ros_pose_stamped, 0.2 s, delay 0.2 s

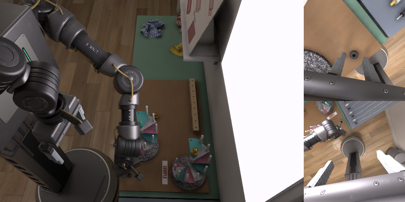R 369 -118 575, 0 0 -100, 0 -100 0, 110. L 435 -5 41, 0 -1 -100, -67 -74 1, 42. Base. Camera 651 -323 1140, -17 54 -82, 96 29 -1
right_pose: {position: {x: 0.3687, y: -0.1181, z: 0.5751}, orientation: {x: -1.000, y: 0.000, z: 0.000, w: 0.000}}
right_gripper: {position: 0.1100}
left_pose: {position: {x: 0.4346, y: -0.0048, z: 0.0414}, orientation: {x: 0.932, y: -0.362, z: -0.001, w: 0.003}}
left_gripper: {position: 0.0422}
base: {forward: 0.0000, left: 0.0000, turn_left: 0.000}

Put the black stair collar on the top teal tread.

right_pose: {position: {x: 0.3688, y: -0.1179, z: 0.5751}, orientation: {x: -1.000, y: 0.000, z: 0.000, w: 0.000}}
left_pose: {position: {x: 0.4360, y: -0.0044, z: 0.0236}, orientation: {x: 0.932, y: -0.363, z: 0.000, w: 0.003}}
base: {forward: -0.0002, left: 0.0000, turn_left: 0.000}
